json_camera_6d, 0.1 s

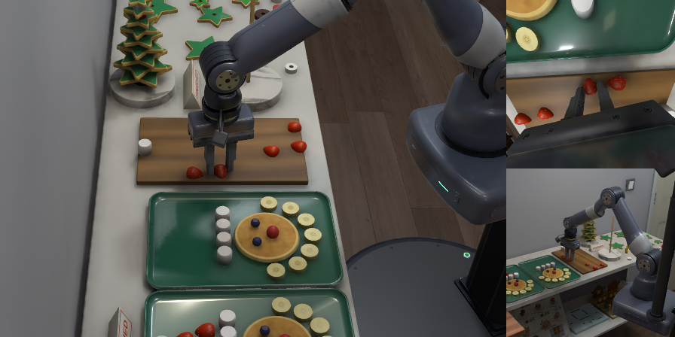R -62 -5 1564, -5 74 68, -96 16 -24, 26. Base. Camera 1081, 5 -74 -68
{"arm": {"position": [-0.062, -0.005, 1.564], "rotation": [0.285, 0.658, -0.696, -0.957, 0.160, -0.241], "gripper": 0.026}, "base": [0.000, 0.000, 0.000]}

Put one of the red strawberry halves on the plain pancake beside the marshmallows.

{"arm": {"position": [-0.062, -0.014, 1.555], "rotation": [0.281, 0.659, -0.697, -0.958, 0.157, -0.238], "gripper": 0.025}, "base": [0.000, 0.000, 0.000]}
